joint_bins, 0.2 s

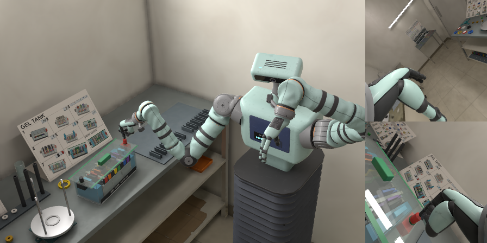R joints 35 19 60 119 19 -122 39, 340 -623 1022, 7 -19 -98, 36 -91 21, 0, tips 18 37 67, 15 39 104, 5 37 63. L joints 135 73 -81 96 138 -112 90, 454 188 1352, 0 0 -100, -100 0 0, 81, tips 13 10 103, 18 -89 104, 3 -90 105. Torso joints 265. Base. Camera 1498 713 2203, -64 -54 -54, -62 78 -4

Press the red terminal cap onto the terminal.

124 126 127 127 127 133 128 0 128 128 128 128 128 129 128 128 128 128 128 128 128 128 128 128 255 128 128 128 128 128 128 128 128 128 128 128 128 128
